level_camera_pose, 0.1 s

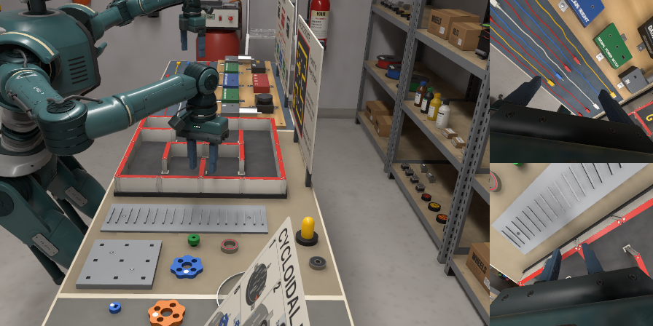R -84 506 998, 1 100 1, -93 0 37, 40. L -177 410 1724, 0 100 0, 59 0 -81, 110. Base. Camera 1448, 1 45 90, 100 -3 0
R479626499501600501407500537040 L456603681500600500559500419110 B500500500

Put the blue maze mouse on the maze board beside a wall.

R475626487500600500410500543040
